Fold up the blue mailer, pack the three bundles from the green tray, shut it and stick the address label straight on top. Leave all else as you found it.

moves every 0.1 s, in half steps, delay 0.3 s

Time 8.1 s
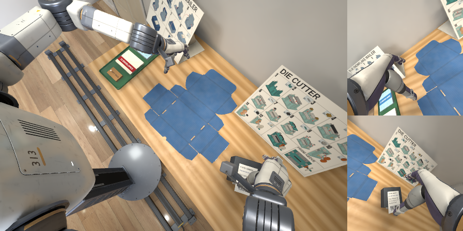C572 R551627243500600500577500564096t515488623i521606624m504606625r487607622l472604602e506572149 L492638352500600500423500436096t515512623i523395624m506394625r490457588l477454594e397589372

Lr500500498l501500498
Ri501500500r500494501l500499500 Ll501500498
Ri502500500m501500500r500467498l502482507 Lr500500498
Rm502500500r502438474l505451500 Lr500500498
Ri502500500m502500500r502443453l507437475 Lr500500498l500499499
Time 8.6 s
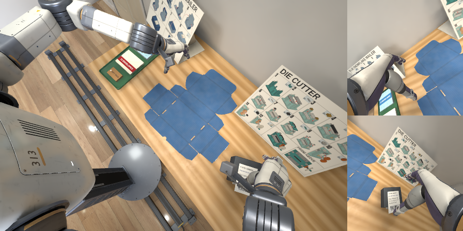C572 R551627243500600500577500564096t515488623i521606624m504606625r487607622l472604602e506572149 L492638352500600500423500436096t515512623i524395624m506394625r490460569l479462562e397589372

Rr503467451l505454453
Rr502492470l504481460
Rr500499490l500499479
Rl501500496
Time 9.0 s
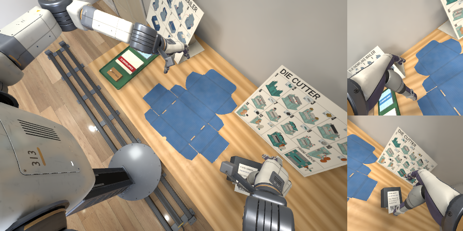C572 R551627243500600500577500564096t515488623i523605624m506606625r488548599l475557603e506572149 L492638352500600500423500436096t515512623i524395624m506394625r490460567l479462560e397589372

Rr500500498l501500498
R498500504502500502500l501500498
R497502510505500506500r500500498
R494504519509500509500r500500498
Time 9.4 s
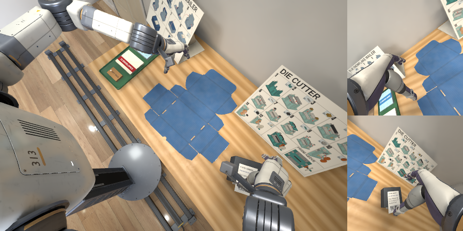C572 R551627243500600500577500564096t515488623i524605624m506606625r490540570l479538562e506572149 L492638352500600500423500436096t515512623i524395624m506394625r490460567l479461560e397589372

R488504527511502513500r500500498l500501499
R485504537516502517500
R482504546520504522500r500501499
R481504554525506528500
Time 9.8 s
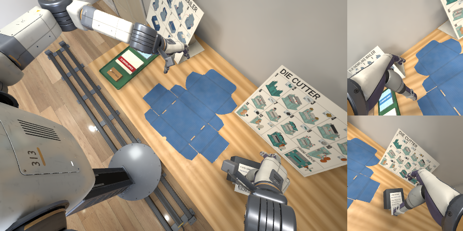C572 R550627246495600504577501564096t515488623i524605624m506606625r490540568l479538560e507572149 L492638352500600500423500436096t515512623i524395624m506394625r490460567l479461560e397589372

R478502562529508532500
R478496568533508535500
R477492576536512541500
R479486582540516545500
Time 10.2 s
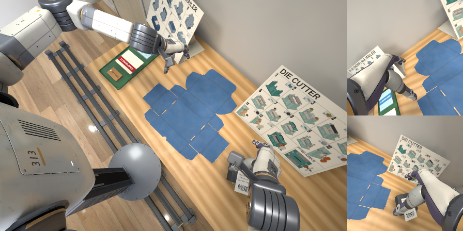C572 R545628256480596519579505561096t515488623i524605624m506606625r490540567l479539560e509573153 L492638352500600500423500436096t515512623i524395624m506394625r490460567l479461560e397589372

R484482586543520548500e521524534
R492476585545522554500e519530532
R500472588548528560500e519536536
R512468585548532562500
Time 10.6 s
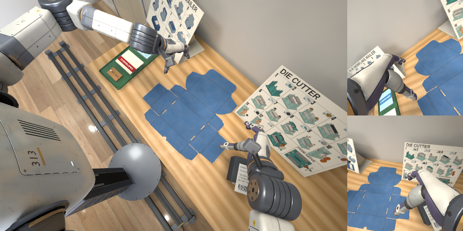C572 R540625273457579544582513556096t515488623i524605624m506606625r490540566l479539560e514575159 L492638352500600500423500436096t515512623i524395624m506394625r490460567l479461560e397589372

R526470582548538568500
R545474574549544572500
R562484563547550578500
R577498549545554580500
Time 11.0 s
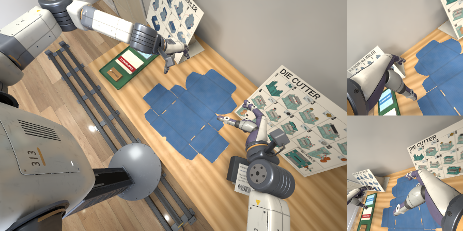C572 R541617294444531577582534545096t515488623i524605624m506606625r490540566l479539560e519583168 L492638352500600500423500436096t515512623i524395624m506394625r490460567l479461560e397589372

R592516536546560582500
R598534523541564579500
R600552513537568573500e499554550
R591570502528570566500e494554549
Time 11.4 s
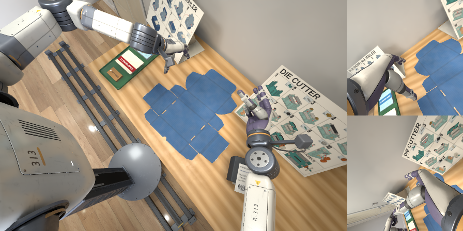C572 R554613304468485594571561534096t515488623i524605624m506606625r490540566l479539560e520592175 L492638352500600500423500436096t515512623i524395624m506394625r490460567l479461560e397589372

R579600489518570567500e488562549
R562626476508570572500e484558550
R538646472499568572500e483556552
R511622491488556563500e490540563
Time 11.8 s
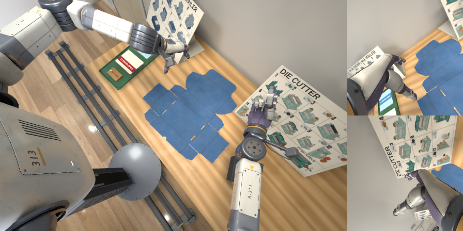C572 R576624306527461588548585523096t515488623i524605624m506606625r490540566l479539560e519603185 L492638352500600500423500436096t515512623i524395624m506394625r490460567l479461560e397589372

R495554537474534543500e506512584
R497490558469520535500e518480593
R512488527482526548500e517472575
R524526472500546566500e510480545
